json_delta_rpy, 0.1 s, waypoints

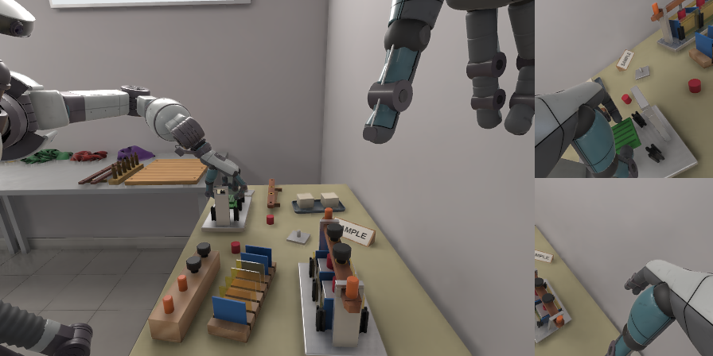R 680 -612 430, 0 0 -100, 100 0 0, 119, tips 21 -14 152, 30 130 154, 6 130 155. L 643 103 82, 0 -1 -100, -91 42 0, 30, tips 24 -24 136, 24 -93 139, 9 -55 79. Base. Camera 446 -784 461, 35 88 -32, 93 -37 -2

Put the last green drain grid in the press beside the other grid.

{"right": {"position": {"x": -0.5, "y": 0.8, "z": 0.7}, "rotation": {"roll": 0.0, "pitch": -0.1, "yaw": 0.0}, "thumb": {"thumb_x": -0.1, "thumb_y": 0.0, "thumb_z": 0.0}}, "left": {"position": {"x": -0.7, "y": 1.0, "z": -5.0}, "rotation": {"roll": -1.6, "pitch": -0.2, "yaw": 0.1}, "grip": 0.12, "thumb": {"thumb_x": -0.1, "thumb_y": -6.0, "thumb_z": -0.9}, "index": {"index_x": 1.0, "index_y": 5.2, "index_z": -1.3}, "middle": {"middle_x": 0.0, "middle_y": 0.0, "middle_z": -0.1}}, "base": {"forward": 0.2, "left": -0.5, "turn_left": 0.0}}
